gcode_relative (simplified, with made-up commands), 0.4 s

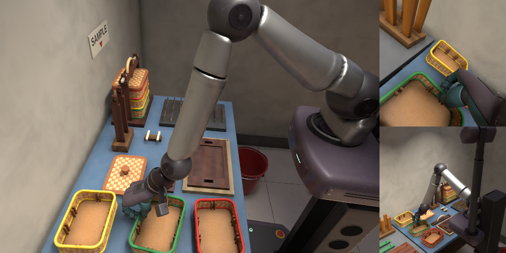R 550 167 45, -7 0 -100, 99 11 -7, 0, tips 17 42 124, 20 55 123, 7 53 121, -10 40 66, -21 39 60. Base. Camera 398 548 717, 6 -77 -63, -99 -13 6

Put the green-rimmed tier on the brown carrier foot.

G91 G1 X0.0 Y-1.0 Z26.7
